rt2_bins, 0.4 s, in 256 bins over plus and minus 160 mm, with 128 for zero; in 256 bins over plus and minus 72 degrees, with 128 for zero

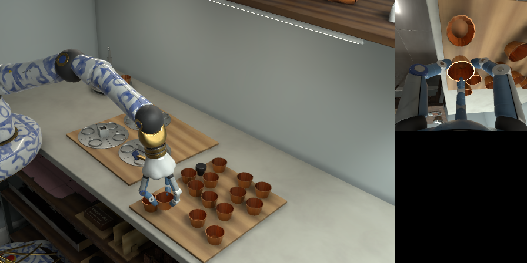R 259 -627 80, 9 -13 -99, 89 -43 14, 42, tips 0 -29 146, 26 14 146, -25 14 146. Base. Camera -453 -1412 917, 63 59 -50, 70 -71 4

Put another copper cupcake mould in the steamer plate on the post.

0 168 190 131 128 128 128 205 128 128 128 128 128 128 128 128 128 128 128 128
